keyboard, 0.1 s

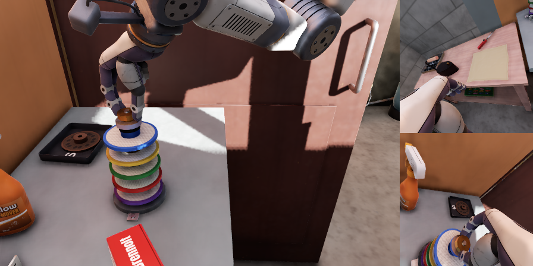R -123 222 441, -3 100 1, -72 -2 70, 22, tips 10 28 124, 23 65 125, 12 66 125, -10 43 56, -22 42 51. L 245 194 -19, 0 100 0, 85 0 53, 96, tips 15 12 123, 21 -106 124, 4 -106 125, -13 -107 122, -28 -104 102. Base. Camera 410, -1 52 85, 100 1 0

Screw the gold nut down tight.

R> x15 middle 1 -1 -1
